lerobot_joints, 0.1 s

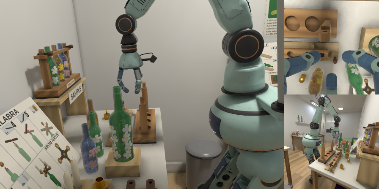R joints 3 13 120 0 41 -64, 387 -23 243, -2 -1 -100, 48 88 -2, 38, tips 0 -27 146, 23 13 146, -23 13 146. Torso joints 290. Base. Camera 299 873 507, 6 -95 -31, -100 -4 -6
{"j1.pos": 3.0, "j2.pos": 13.2, "j3.pos": 120.0, "j4.pos": -0.2, "j5.pos": 41.3, "j6.pos": -64.4, "grip.pos": 26, "thumb_x.pos": 0.0, "thumb_y.pos": -27.1, "thumb_z.pos": 146.5, "index_x.pos": 23.1, "index_y.pos": 13.2, "index_z.pos": 146.2, "middle_x.pos": -23.1, "middle_y.pos": 13.3, "middle_z.pos": 146.5, "t1.pos": 289.8, "forward.pos": 0.0, "left.pos": 0.0, "turn_left.pos": 0.0}

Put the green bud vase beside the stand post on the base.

{"j1.pos": -0.4, "j2.pos": 17.3, "j3.pos": 112.4, "j4.pos": -0.5, "j5.pos": 44.0, "j6.pos": -63.9, "grip.pos": 26, "thumb_x.pos": 0.0, "thumb_y.pos": -27.6, "thumb_z.pos": 146.5, "index_x.pos": 23.2, "index_y.pos": 13.3, "index_z.pos": 146.2, "middle_x.pos": -22.8, "middle_y.pos": 13.3, "middle_z.pos": 146.4, "t1.pos": 289.8, "forward.pos": -0.2, "left.pos": 0.1, "turn_left.pos": 0.0}
